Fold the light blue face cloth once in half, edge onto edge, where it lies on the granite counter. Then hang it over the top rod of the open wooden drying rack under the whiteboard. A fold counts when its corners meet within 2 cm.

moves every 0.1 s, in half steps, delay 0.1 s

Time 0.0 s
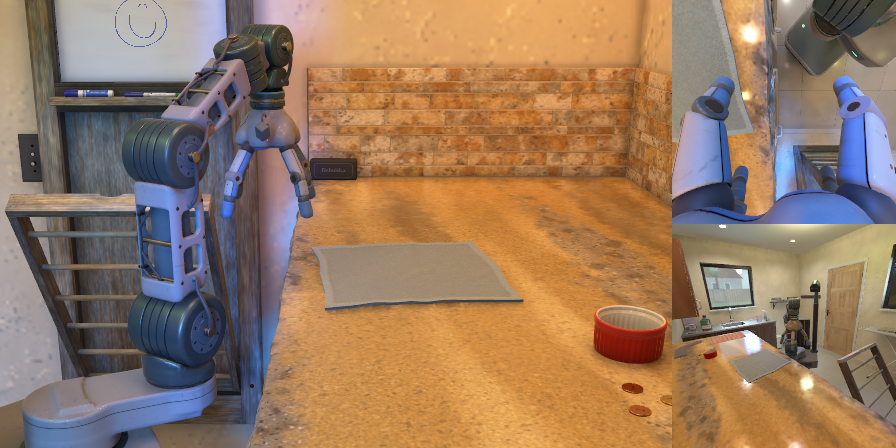C515 R471585599500600500430500571160t500407658i593500658m500593658r407500658e439554544

hold
R500494500
R500480500e500482500
R500464500e500464500
R500454500e501456503
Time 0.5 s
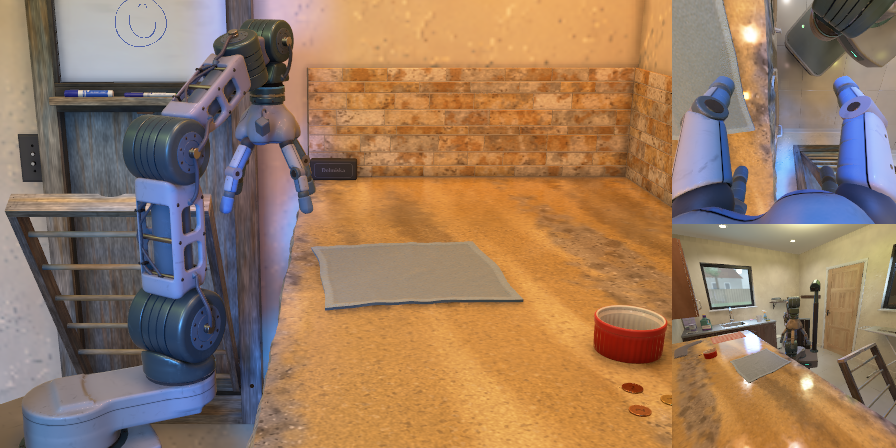C515 R471582599500600500430500571160t500407658i593500658m500593658r407500658e439553544

R500452500e503458504
R500456500e501458503
R500460500e500458500
R500468500e498458495
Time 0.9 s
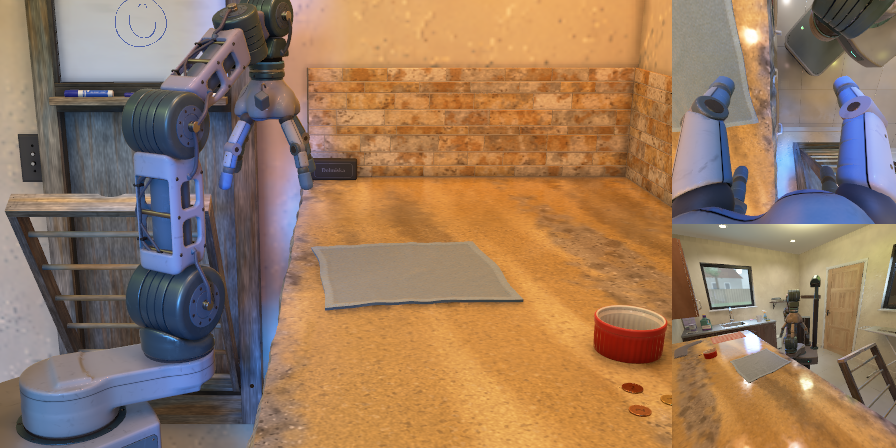C515 R471572599500600500430500571160t500407658i593500658m500593658r407500658e439544545

R500484500e497472494
hold
hold
hold
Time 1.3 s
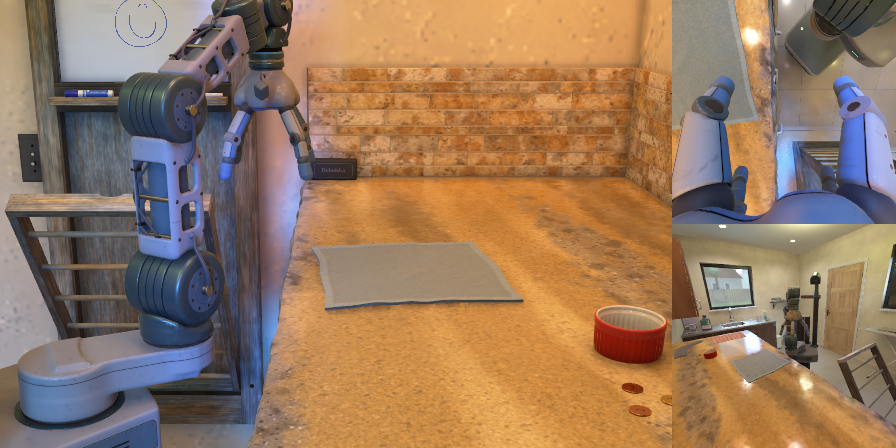C515 R471569599500600500430500571160t500407658i593500658m500593658r407500658e439538544

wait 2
Rt500516506i492500504m500492504r508500504
Rt500551511i477500509m500477509r523500509
Rt500583504i452500511m500452511r548500511
Rt500600481i442500507m500442507r558500507
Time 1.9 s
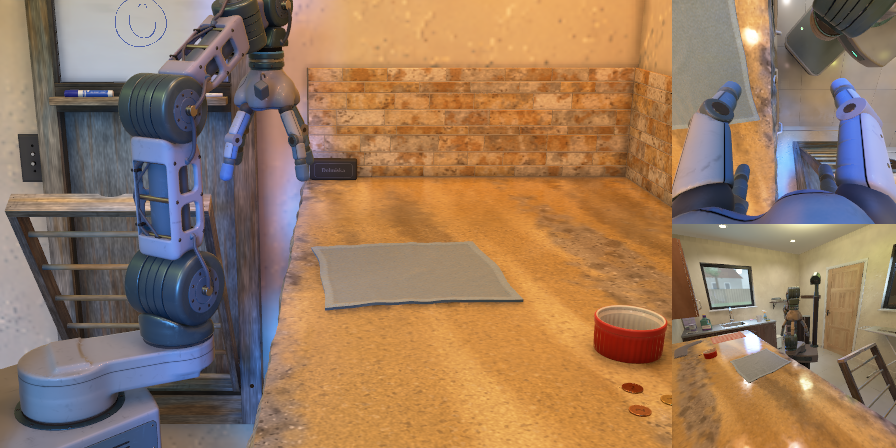C515 R471569599500600500430500571143t500425664i586500661m500586661r414500661e439538544

Rt500576473i457500503m500457503r543500503
Rt500541479
Rt500512492
Rt500499500i494500498m500489497r506500498
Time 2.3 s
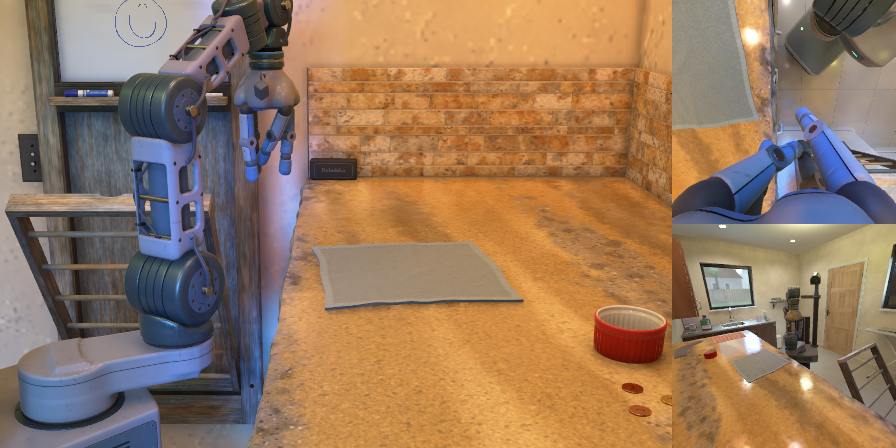C515 R471569599500600500430500571000t500523647i533500669m500536669r467500669e439538544

Rt500495503i489500489m500486488r511500489
Rt500484508i490500472m500486470r510500472
Rt500483508i495500461m500487460r505500461
Ri497500466m500492463r503500466
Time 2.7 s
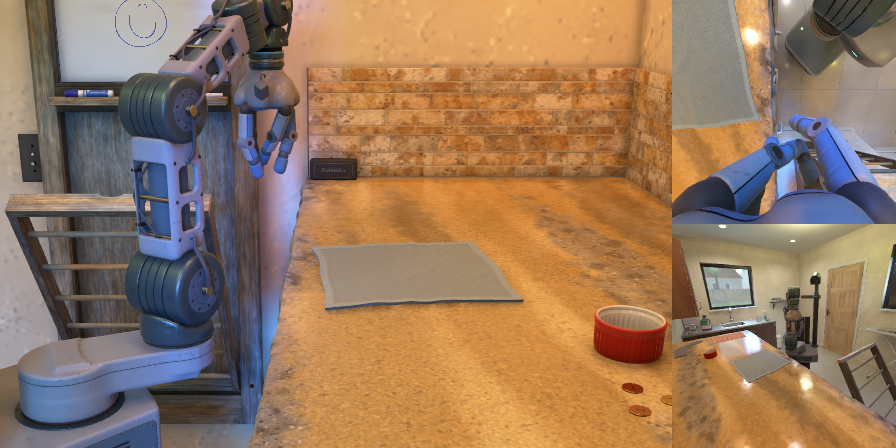C515 R471569599500600500430500571000t500518649i520500660m500528662r480500660e439538544

Rt500493503i503500482m500494475r497500482
Rt500493502i501500490m500502490r499500490
Rt500495502i503500497m500502496r497500497
Rt500491501i501500497m500495502r499500497
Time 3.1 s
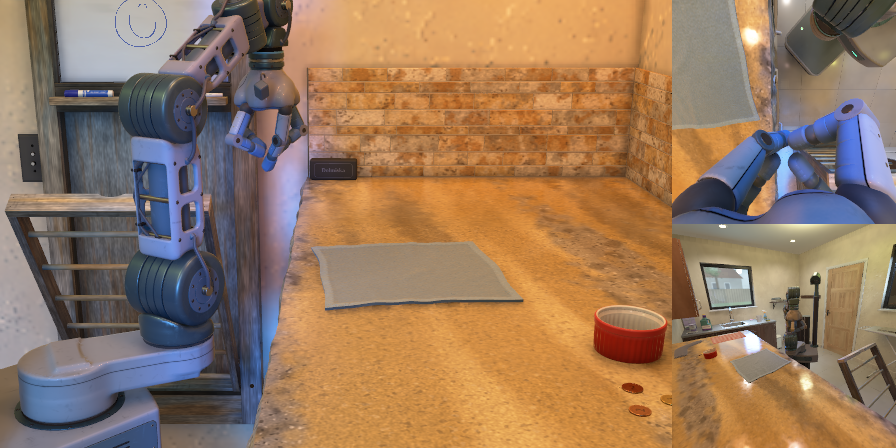C515 R471569599500600500430500571000t500503656i520500628m500520626r480500628e439538544

Rt500491501m500495502
Rt500491501m500495502
Rt500491500m500494502
Rt500491499m500494502
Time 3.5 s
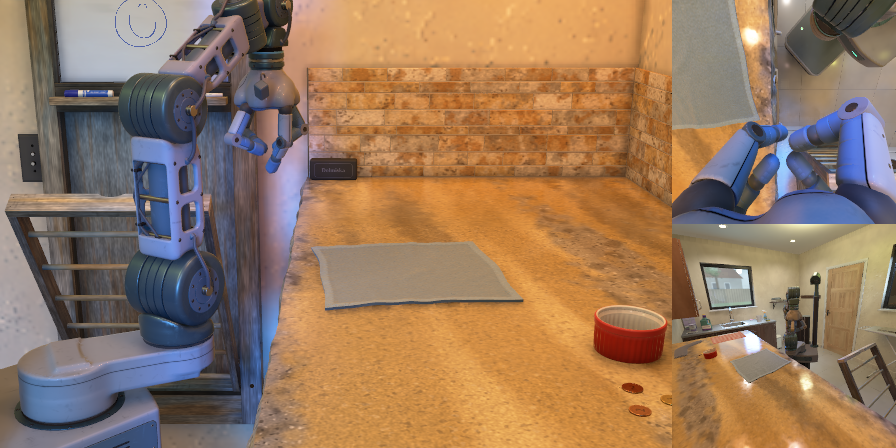C515 R471569599500600500430500571005t500493658i520500625m500517627r480500625e439538544

Rt500491499m500494502
Rt500490499m500494501
Rt500489500m500494501
Rm500494501
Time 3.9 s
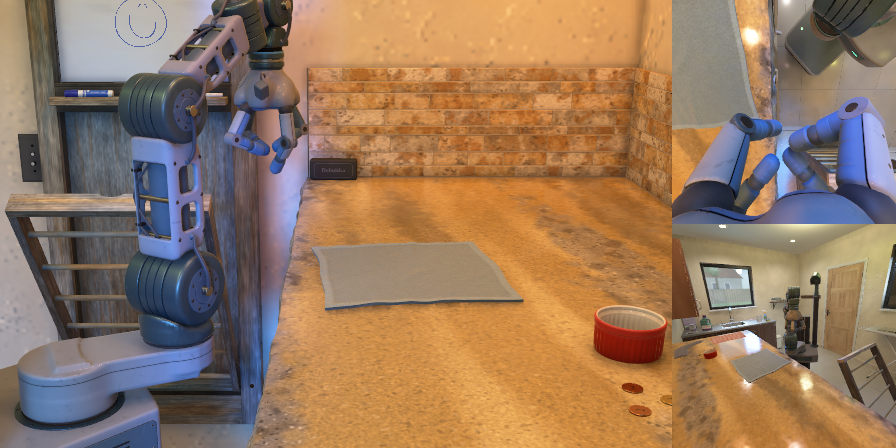C515 R471569599500600500430500571010t500482657i520500625m500510629r480500625e439538544

Rm500497502
Rm500499503
Rm500501504
Rm500502505
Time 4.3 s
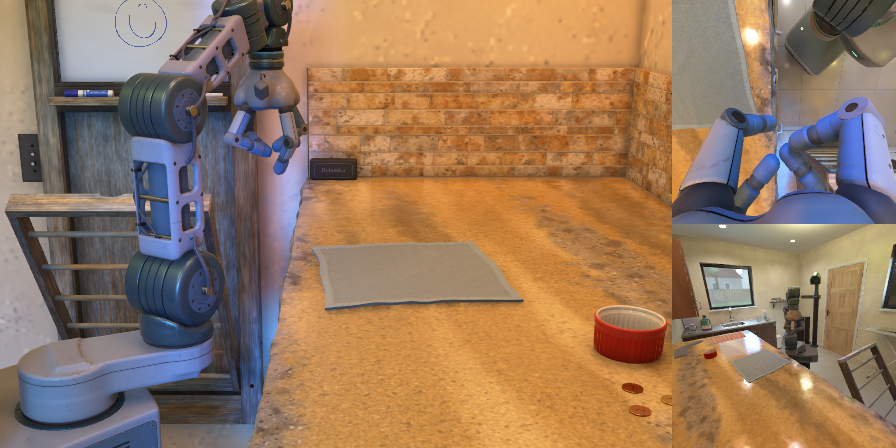C515 R471569599500600500430500571013t500474657i520500625m500506632r480500625e439538544

R501500498m500502505
R504502493500510500500m500502505
R508506486500520500500m500502505
R510510478500528500500m500503505
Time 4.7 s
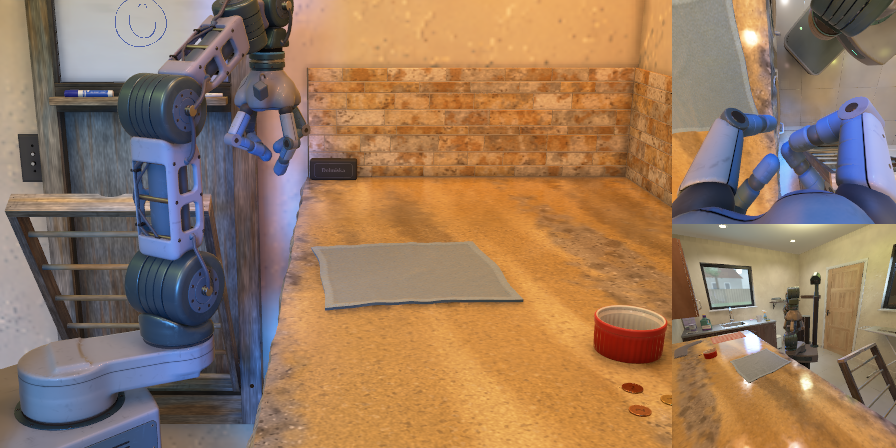C515 R472569598500600500433500574016t500474657i520500625m500508638r480500625e439538544

R513512473500532500500m500503505
R514512471500536500500m500504505
R514512471500536500500m500504505
R514512471500536500500m500504504
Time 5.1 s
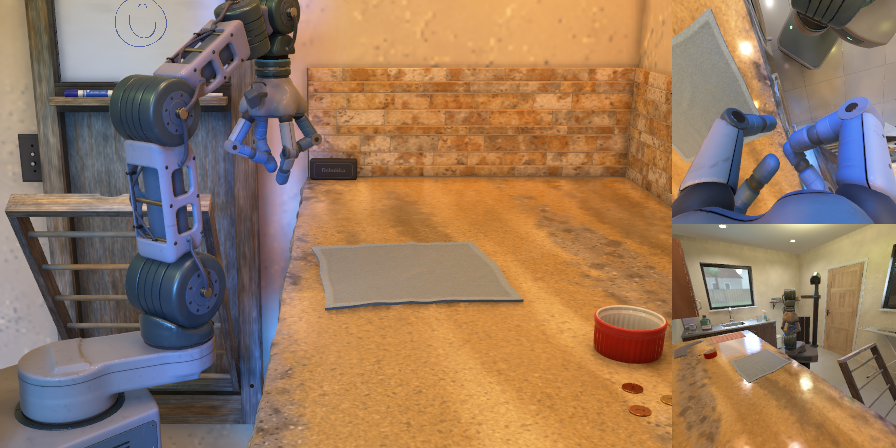C515 R474572592500600500454500589019t500474657i520500625m500512644r480500625e437538540

R515512472500536500500m500504504
R515512472500536500500m500504504
R514512471500536500500m500504504
R513512473498536499500m500504504
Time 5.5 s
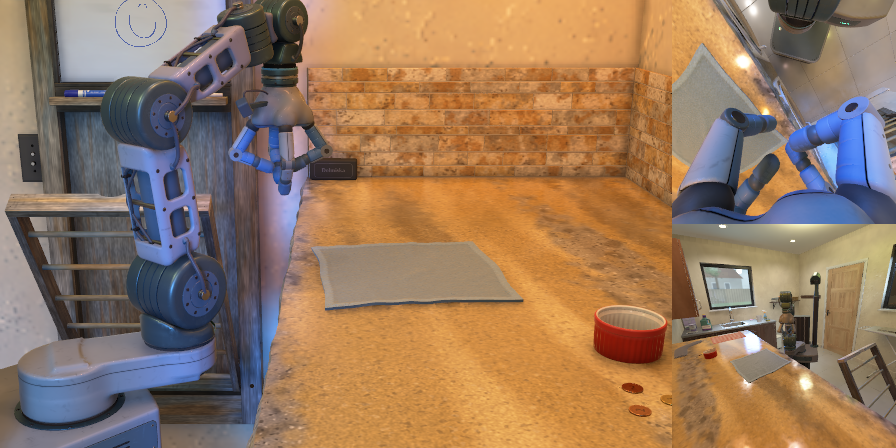C515 R477575586500600500479499598024t500474657i520500625m500516649r480500625e435539536

R513512473498536499500m500504504
R514512471500536500500m500504504
R515512469500536500500m500504503
R515512472500536500500m500504503
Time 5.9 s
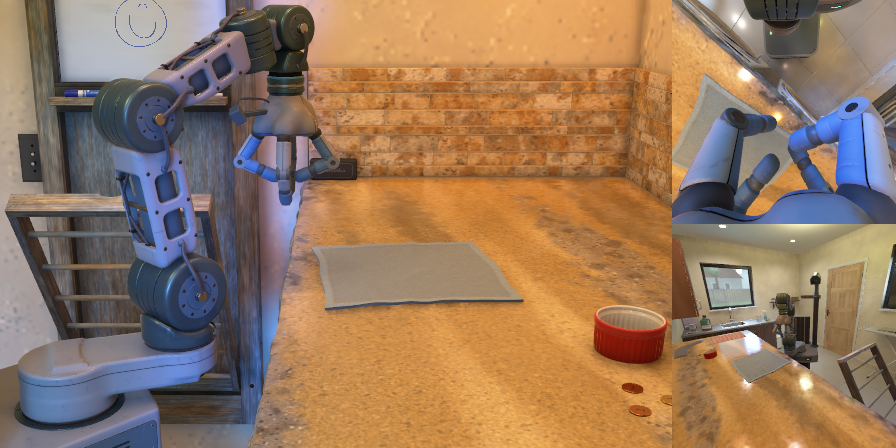C515 R480577579500600500507500600029t500474657i520500625m500521654r480500625e432539534

R514512474500536500500m500504503
R513512473500536500500m500504503
R514512471498536499500
R514512471498536499500m500501501
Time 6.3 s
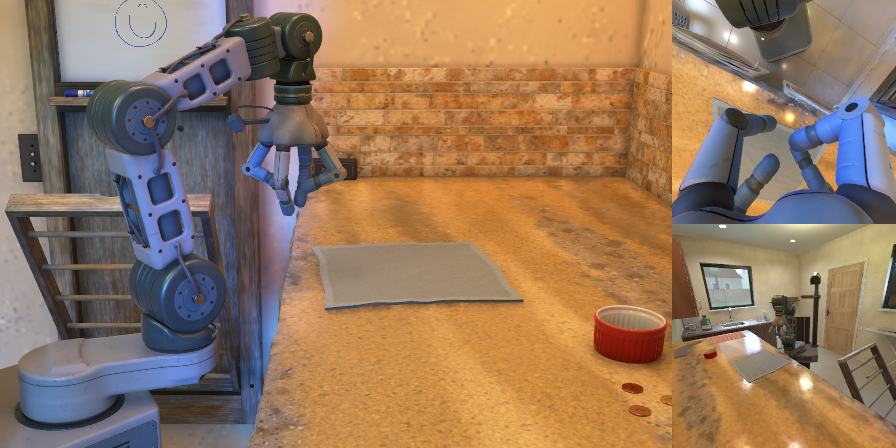C515 R483580573500600500534500594033t500474657i520500625m500526657r480500625e430540532

R513512473500536500500
R514512471500536500500
R514512471500536500500
R515512472500536500500
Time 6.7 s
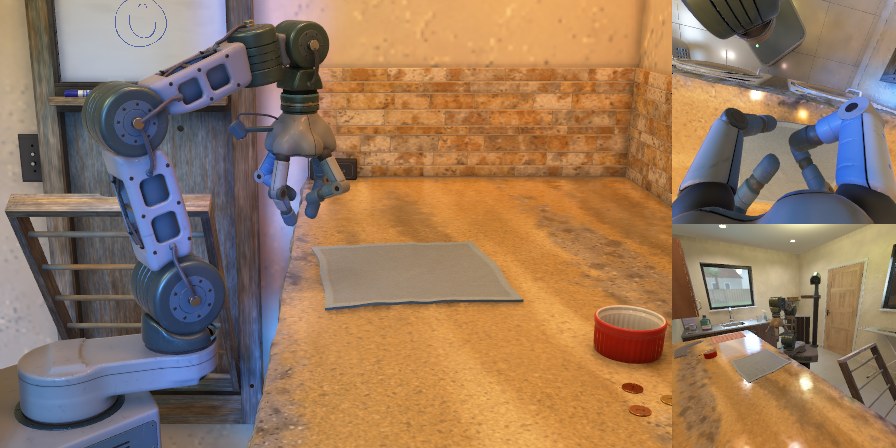C515 R486583567500600500558500582034t500474657i520500625m500526658r480500625e428540532

R514512471500536500500
R514512471498536499500
R514512474498536499500
R514512474500534500500
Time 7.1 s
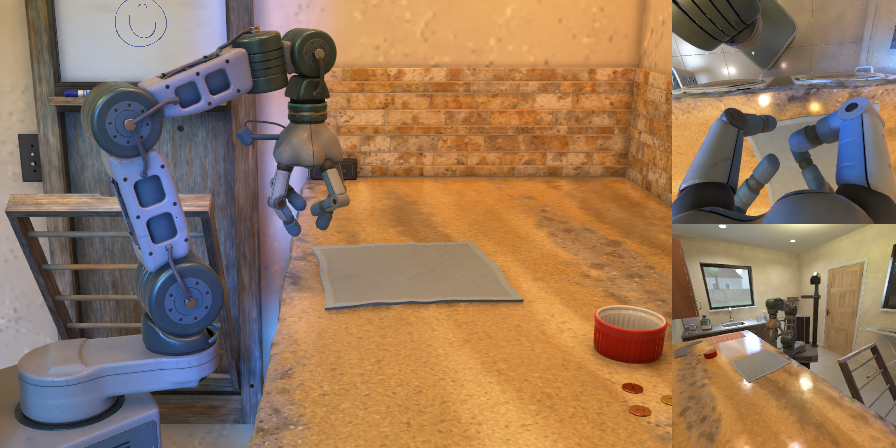C515 R489585561500600500578500563034t500474657i520500625m500526658r480500625e427540532

R514512471500536500500
R514512471500536500500
R514512471500536500500
R515514469498536499500
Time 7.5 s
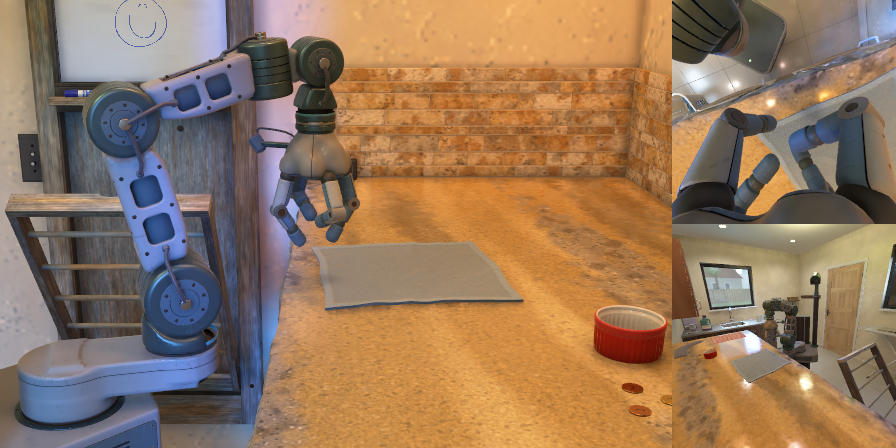C515 R492588555500600500592500540034t500474657i520500625m500526658r480500625e426540532

R516518467498534499500
R518528464500530500500
R520538459500524500500
R519540460500514500500
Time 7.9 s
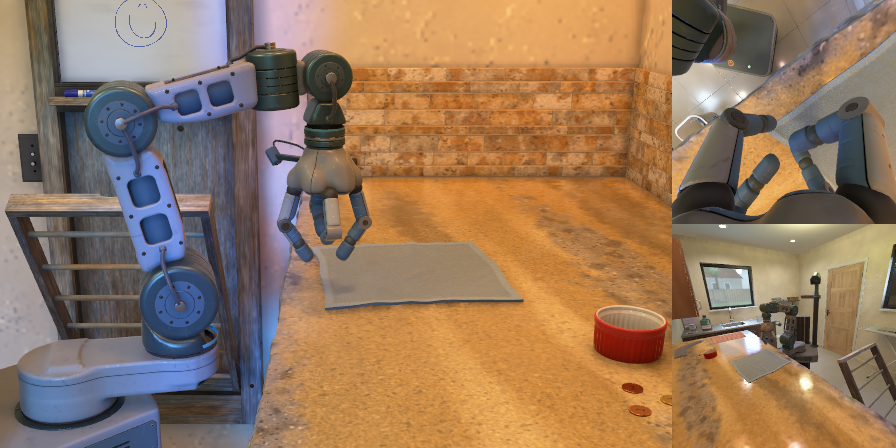C515 R496593547499600500599501516034t500474657i520500625m500526658r480500625e427540533

R516536467
R508522482
hold
R500500500
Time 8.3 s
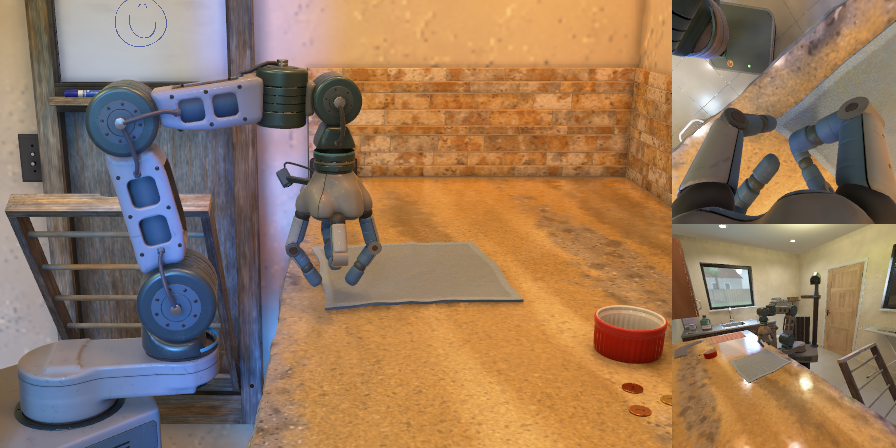C515 R499600542499600500599501512034t500474657i520500625m500526658r480500625e428540532

hold
hold
R499504502
R499510502
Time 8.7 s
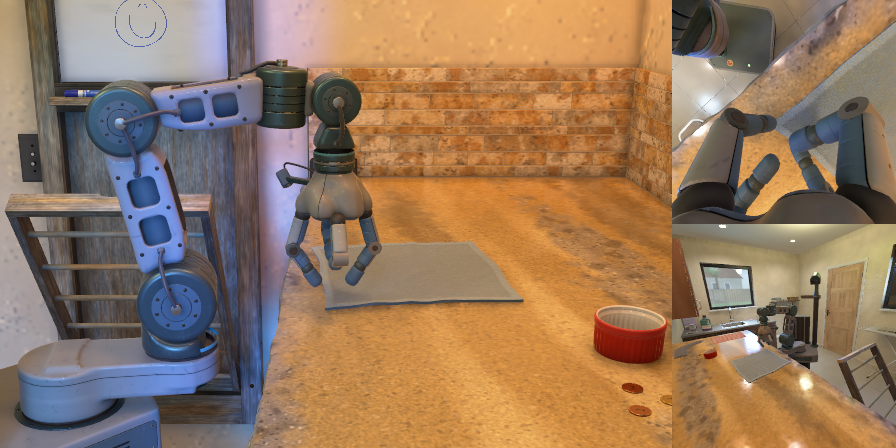C515 R499600542500600500599500512034t500474657i520500625m500526658r480500625e428540532

R500512500
R500510500
R500510500
R500510500
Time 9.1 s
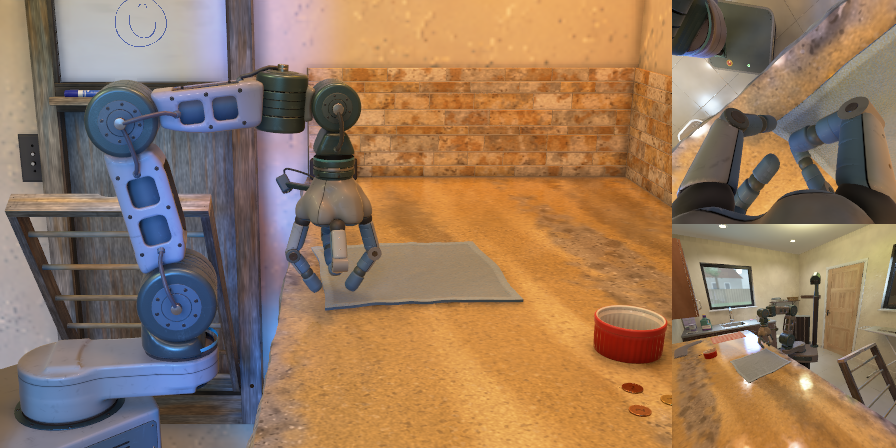C515 R499602542500600500599500512034t500474657i520500625m500526658r480500625e428540532

R500510500
R500510500
R500512500
R500512500
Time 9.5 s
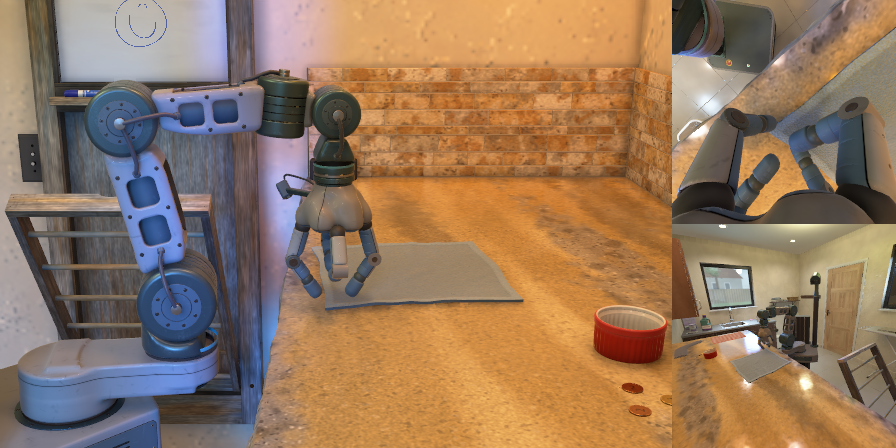C515 R499605542500600500599500512034t500474657i520500625m500526658r480500625e428540532

R500512500
R500510500
R500510500
R500512500
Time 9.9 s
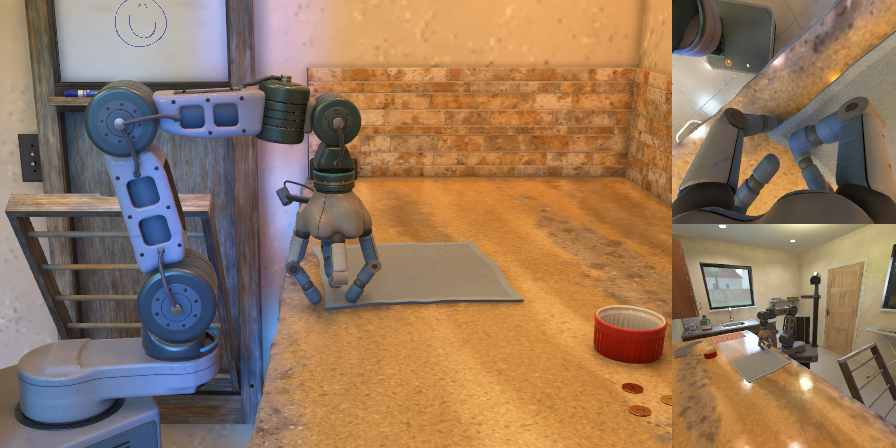C515 R499607542500600500599500512034t500474657i520500625m500526657r480500625e428540532

R500512500
R498498499
hold
hold
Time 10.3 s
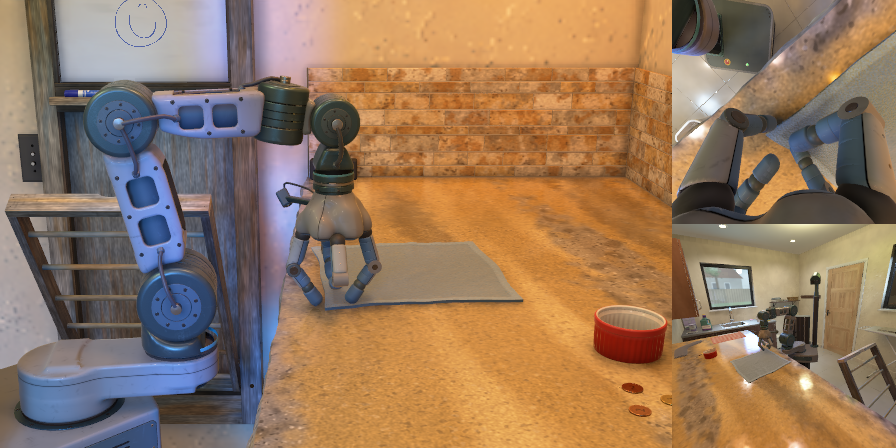C515 R499607542500600500599500512033t500474657i520500625m500526657r480500625e427540532

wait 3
R500502500
R500504500
hold
R499504502500500500500
hold
hold
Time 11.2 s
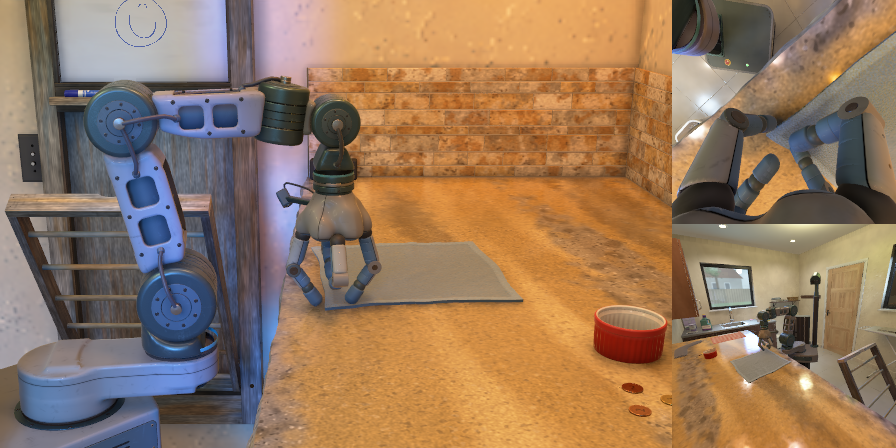C515 R499607542500600500599500512033t500474657i520500625m500525657r480500625e427540532

Rt500509500m500494501
Rt500510501m500493500
Rt500511500m500492500
R498504499t500514497m500491498
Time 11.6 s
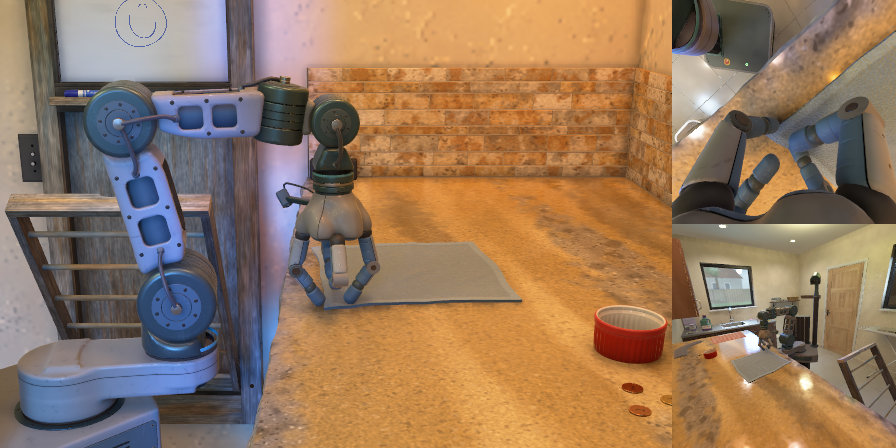C515 R499607542501600500599499512023t500480658i520500625m500521657r480500625e427540532

Rt500516495m500490497
Rm500490497
Rm500490496
hold
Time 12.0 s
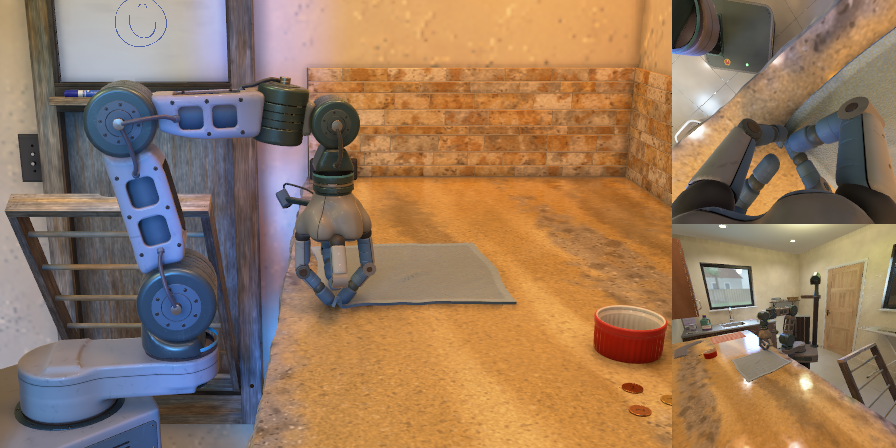C515 R499608542500600500599500512002t500493656i520500625m500514656r480500625e427540532

R500502500m500489495
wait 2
R504474500m500489495
R512446500500500500500
R523432499501500498500m500488495
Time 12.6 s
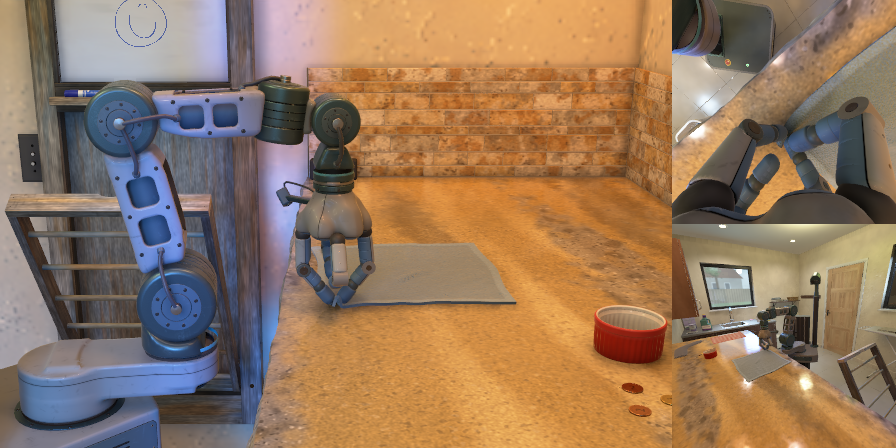C515 R499605542500600500599500512002t500492656i520500625m500513656r480500625e428540532

R534430500501500494500
R544432503500500491500m500488494e535494490
R552438506501500489500m500487493e542494491
R562448507502500488500
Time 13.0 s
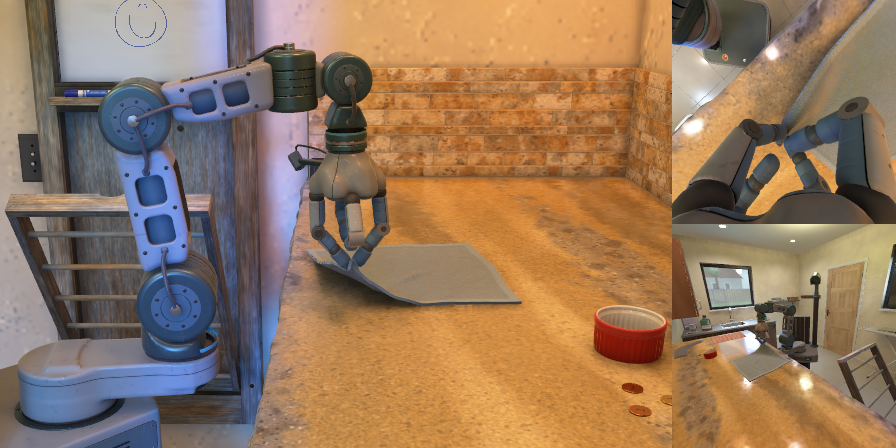C515 R506591542504600500599496512002t500492657i520500625m500513657r480500625e433539532

R569458511503500486500
R574466511501500485500
R578474508501500485500
R579484509502500483500
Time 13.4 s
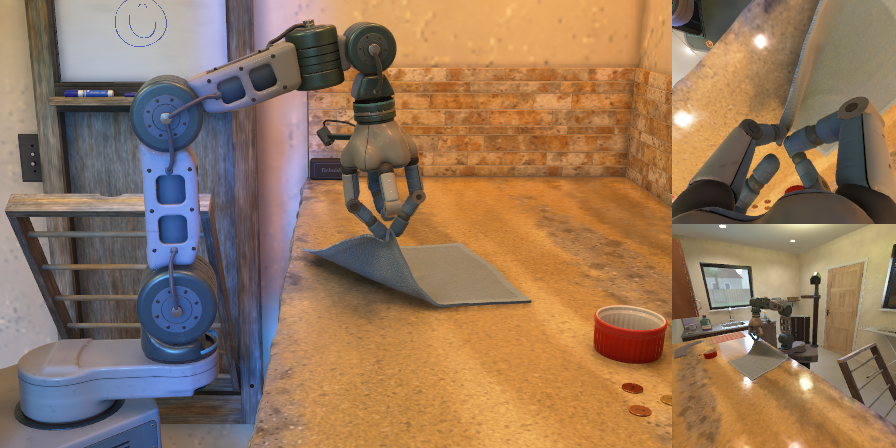C515 R521581544513599502598487512002t500492657i520500625m500513657r480500625e444538533

R578492508502500483500
R567498507502500483500
R552500508502500488500
R528500504502500492500
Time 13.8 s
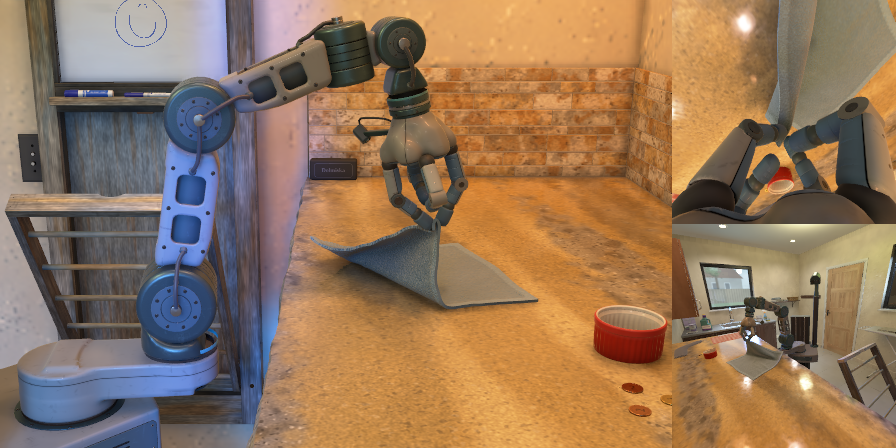C515 R537579546524597503596476512002t500492656i520500625m500513657r480500625e454539534

R510500499500500496500
hold
hold
hold
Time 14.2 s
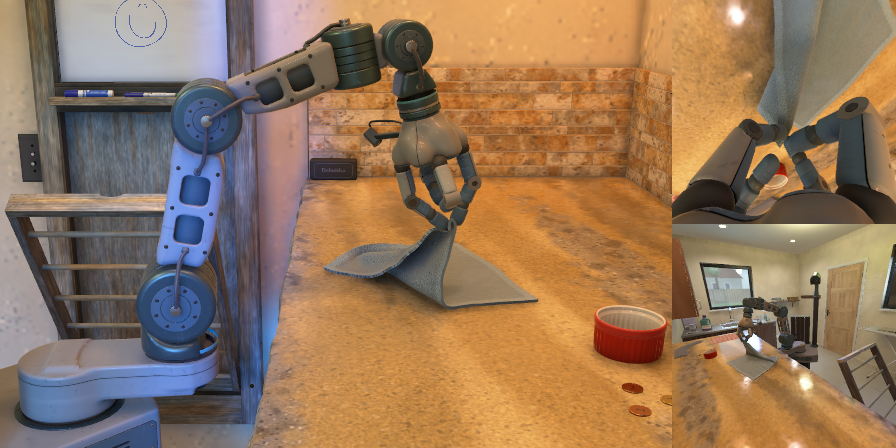C515 R541579546527596504595473512002t500492656i520500625m500513657r480500625e456539535

hold
hold
hold
hold
